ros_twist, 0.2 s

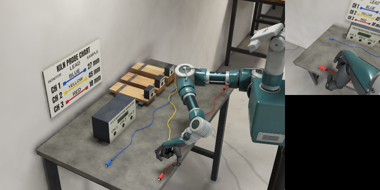R 437 167 892, 13 40 -91, 94 -33 -1, 30, tips 16 15 109, 16 76 108, 6 44 74, -10 40 66, -21 39 60. Base. Camera 323 1282 1957, 16 -83 -54, -98 -19 -1

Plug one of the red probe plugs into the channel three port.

twist: {linear: {x: 0.000, y: -0.001, z: -0.016}, angular: {x: 0.00, y: 0.00, z: 0.00}}
gripper: {position: 0.017}
thumb: {thumb_x: 0.009, thumb_y: 0.046, thumb_z: 0.004}
index: {index_x: 0.004, index_y: -0.011, index_z: 0.003}
middle: {middle_x: 0.000, middle_y: 0.000, middle_z: 0.000}
ring: {ring_x: 0.000, ring_y: 0.000, ring_z: 0.000}
little: {little_x: 0.000, little_y: 0.000, little_z: 0.000}
cmd_vel: {linear: {x: 0.000, y: 0.000}, angular: {z: 0.00}}
